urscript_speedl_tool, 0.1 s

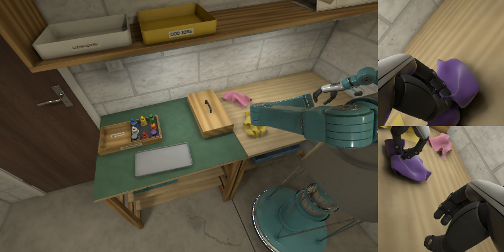R 748 707 787, 0 100 0, -82 0 57, 30, tips 15 24 124, 21 69 125, 4 69 125. L 539 764 739, 0 100 0, 2 0 -100, 0, tips 16 -44 122, 22 -57 124, 4 -56 123. Base. Camera 1609, -4 75 66, 100 6 0

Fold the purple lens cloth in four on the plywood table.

speedl(in_tool([0.000, 0.000, 0.000, 0.00, 0.00, 0.00]), a=5) # right
rq_move(174) # right
set_thumb([0.000, 0.000, 0.000]) # right
set_index([0.000, 0.000, 0.000]) # right
set_middle([0.000, 0.000, 0.000]) # right
speedl(in_tool([0.014, 0.055, 0.021, 0.00, 0.00, 0.00]), a=5) # left
rq_move(255) # left
set_thumb([0.000, 0.000, 0.000]) # left
set_index([0.000, 0.000, 0.000]) # left
set_middle([0.000, 0.000, 0.000]) # left
set_base([0.000, 0.000, 0.00])
